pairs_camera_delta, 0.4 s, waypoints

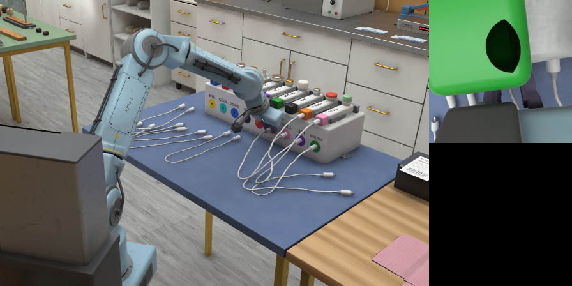R 165 -50 1592, 36 61 70, 69 33 -64, 19. Camera 706, 2 -90 -44

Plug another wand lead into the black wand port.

position x=-41 y=-18 z=-16 rotation rx=+0.1 ry=+0.5 rz=+0.2
